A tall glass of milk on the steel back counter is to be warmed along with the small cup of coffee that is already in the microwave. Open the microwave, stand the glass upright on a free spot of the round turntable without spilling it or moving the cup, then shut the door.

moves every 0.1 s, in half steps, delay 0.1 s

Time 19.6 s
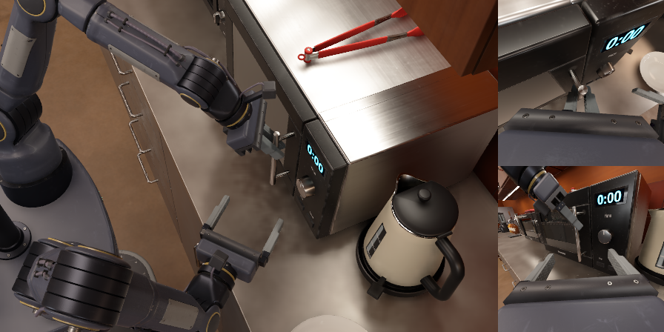C557 R497744386544500590590500456104e444672319 L511735413562578492487500401012e407668452

L523500513
L510500508501500498500
L497500503501506498520
L495500502
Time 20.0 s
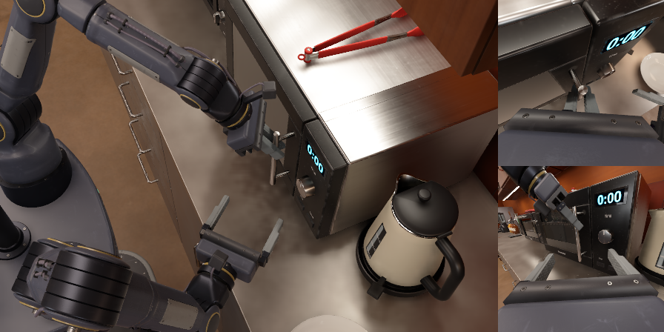C557 R498744386544500590590501456104e444673319 L511735413562578492488500401012e408668452

L493500502
hold
R496498500
hold
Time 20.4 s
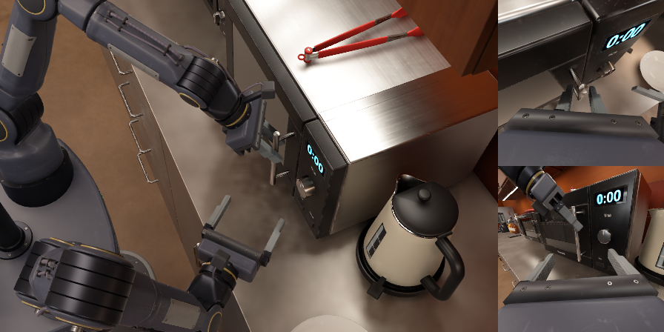C557 R498744386544500590590501456104e444672319 L510736413562578491486500401032e407668453

L497496501
R497498501 L493490502
L484480503
L468464505
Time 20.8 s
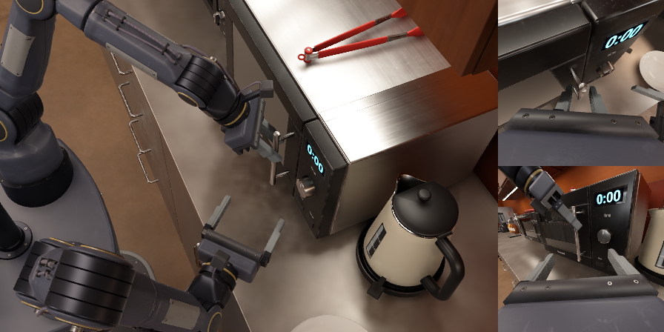C557 R498744386544500590590501456104e444673319 L509735413562578491486500401032e406667453

L453448510498500499518
L437438519
L429434529500500500533
L430440532
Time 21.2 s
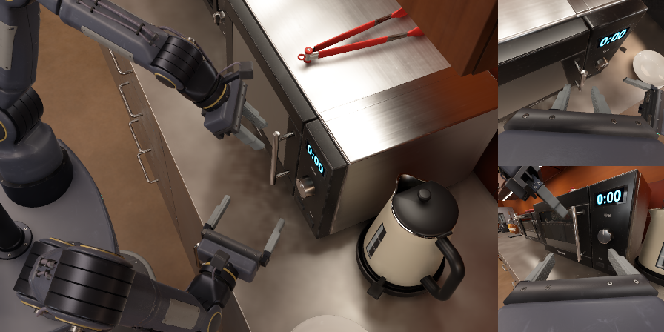C557 R498744386544500590590501456104e444672319 L499724416562578491486500401048e396664456

L440452529500500500515
L458470521
L474480514
L485490505
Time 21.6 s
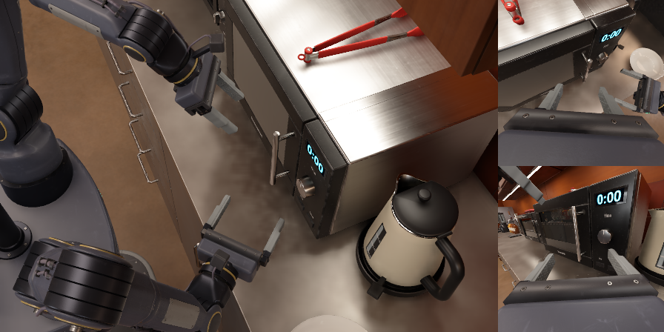C557 R498744386544500590590501456104e444673319 L489715421563577491486500401070e383661462

hold
hold
hold
hold
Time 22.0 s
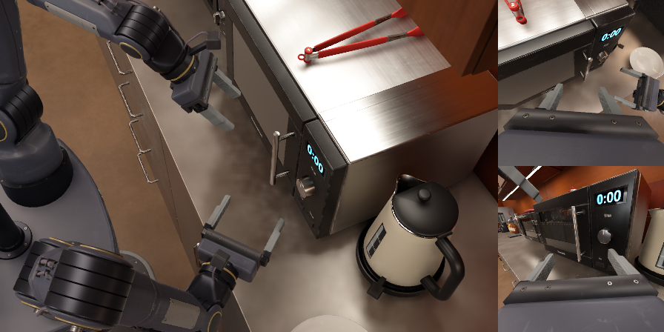C557 R498744386544500590590501456104e444673319 L488714421562578491486500401070e381661462

hold
hold
R497498503
hold
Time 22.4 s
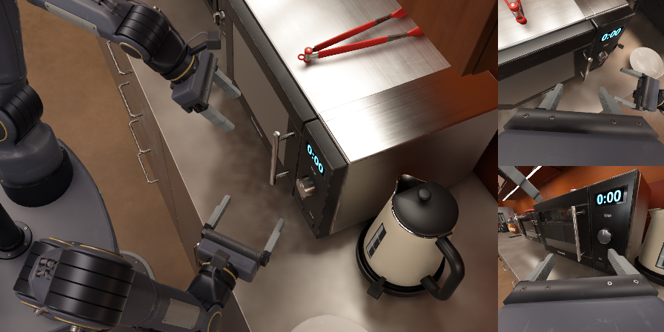C557 R498744386544500590590501456104e444673319 L488714421562578491486500401070e382661462

hold
hold
hold
hold
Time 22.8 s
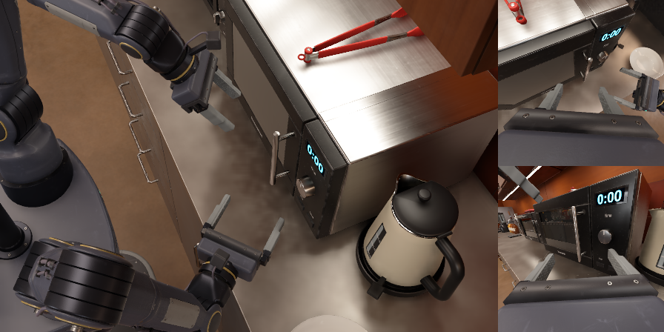C557 R498744386544500590590501456104e444672319 L488714421562578491486500401070e382661462

hold
hold
hold
hold
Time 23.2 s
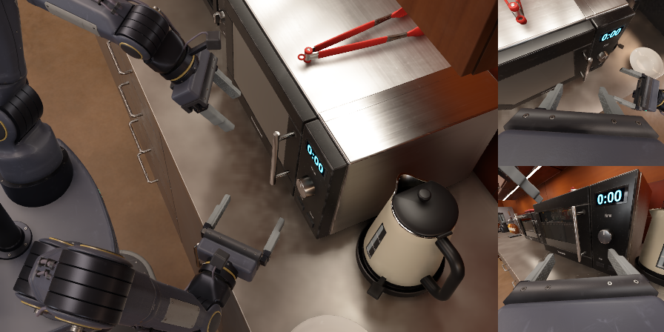C557 R498744386544500590590501456104e444672319 L488714421562578491486500401070e382661462

hold
hold
hold
hold
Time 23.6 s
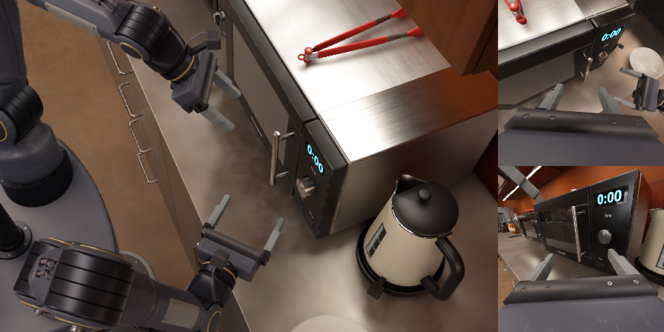C557 R498744386544500590590501456104e444672319 L488714421562578491486500401070e382661462

hold
hold
hold
hold
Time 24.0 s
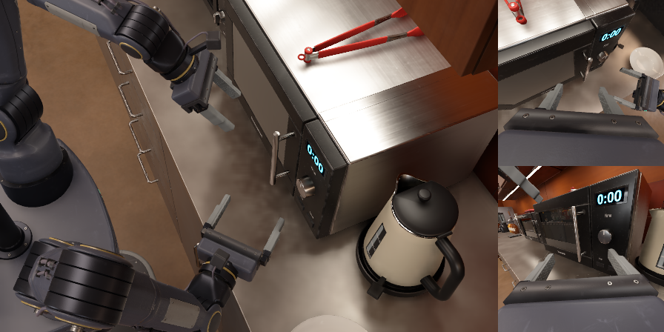C557 R498744386544500590590501456104e444672319 L488714421562578491486500401070e382661462

done
